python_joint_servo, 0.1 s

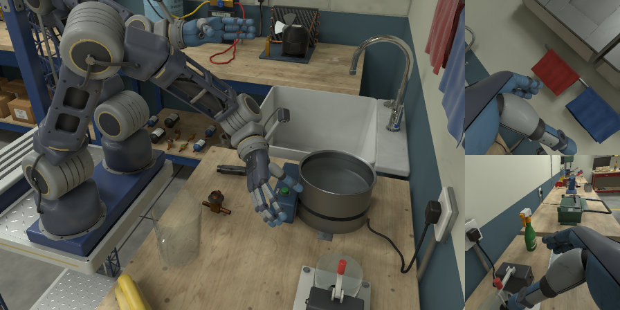R joints 14 25 41 114 90 -74 13, 733 -129 272, 80 -15 -58, -15 -99 4, 81, tips 13 -11 103, 18 89 104, 3 90 105, -11 90 102. L joints -5 -33 11 140 41 -28 62, 556 52 534, 82 -56 13, -57 -82 0, 81, tips 13 10 103, 18 -89 104, 3 -89 105, -11 -90 102. Torso joints 557. Camera 805 -701 751, -26 79 -55, 95 31 0
right.servo_j([0.237, 0.436, 0.718, 1.988, 1.563, -1.300, 0.233])
right.gripper.move(0.081)
right.move_thumb(0.013, -0.011, 0.103)
right.move_index(0.018, 0.089, 0.104)
right.move_middle(0.003, 0.090, 0.105)
right.move_ring(-0.011, 0.090, 0.102)
left.servo_j([-0.093, -0.572, 0.198, 2.446, 0.712, -0.496, 1.081])
left.gripper.move(0.081)
left.move_thumb(0.013, 0.010, 0.103)
left.move_index(0.018, -0.089, 0.104)
left.move_middle(0.003, -0.089, 0.105)
left.move_ring(-0.011, -0.090, 0.102)
torso.move(0.557)

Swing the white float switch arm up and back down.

finish()
